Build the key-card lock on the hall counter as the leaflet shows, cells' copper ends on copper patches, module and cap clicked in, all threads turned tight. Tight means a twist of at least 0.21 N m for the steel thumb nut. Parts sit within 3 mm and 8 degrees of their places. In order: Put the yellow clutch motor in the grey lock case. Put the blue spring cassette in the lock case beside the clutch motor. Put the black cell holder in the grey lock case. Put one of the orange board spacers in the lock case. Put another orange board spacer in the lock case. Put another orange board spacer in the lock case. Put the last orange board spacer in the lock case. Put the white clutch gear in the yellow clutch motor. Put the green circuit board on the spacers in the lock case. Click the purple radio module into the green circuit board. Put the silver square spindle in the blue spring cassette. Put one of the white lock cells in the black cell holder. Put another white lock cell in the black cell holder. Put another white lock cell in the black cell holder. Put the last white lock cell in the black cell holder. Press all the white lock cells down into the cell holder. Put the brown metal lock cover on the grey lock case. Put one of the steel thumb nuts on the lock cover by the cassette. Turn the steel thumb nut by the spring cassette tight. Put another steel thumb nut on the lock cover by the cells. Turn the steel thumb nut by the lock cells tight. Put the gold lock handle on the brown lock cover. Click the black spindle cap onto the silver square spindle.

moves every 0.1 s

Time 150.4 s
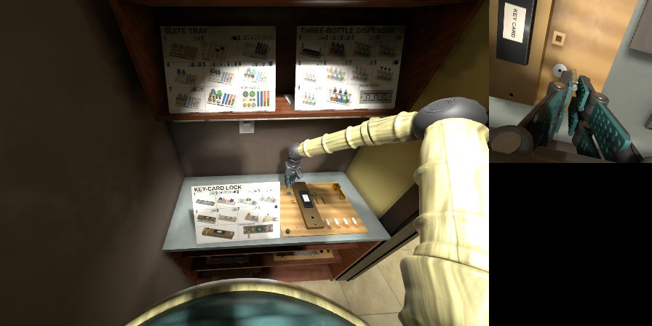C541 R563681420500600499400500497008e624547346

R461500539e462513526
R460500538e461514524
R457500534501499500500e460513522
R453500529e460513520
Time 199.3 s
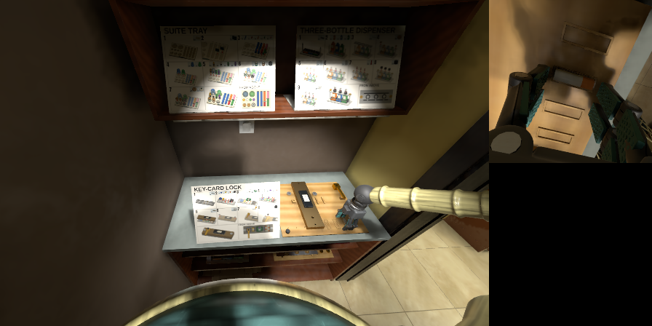C541 R634703369500600500505500400064e676567287

hold
R500499500
hold
hold
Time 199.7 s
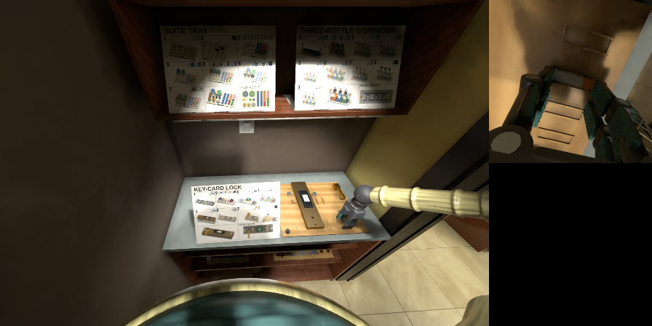C541 R634703369500600500505500400049e676567287

hold
R498486501
R495473502500502500500
R485465509500505500500
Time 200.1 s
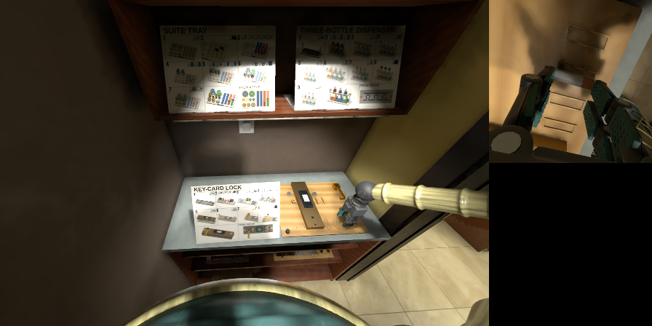C541 R633695370500600501503501400049e677566284

R474466517499508499500e494487513
R464477525499511499500
R457491529500514500500
R454497531500515500500
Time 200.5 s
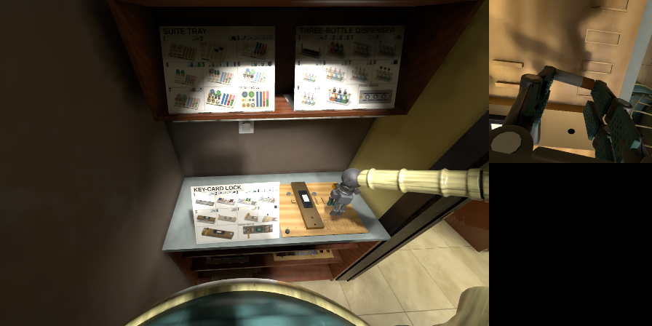C541 R617688380501600500485500401049e671559296

R455499530500515500500e471490549
R455498530501515500500e471495545
R456499530501515501500
R457500531501515501500
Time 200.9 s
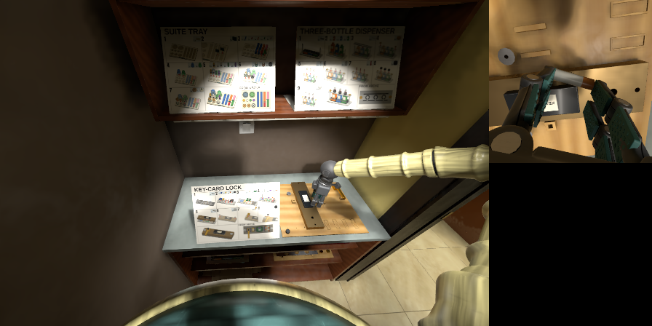C541 R598688394500600500463500407049e658556317

R456500531500514501500e466499540
R455499531500514500500e466500537
R456499530501515500500e465500535
R456499530501515500500e464501533
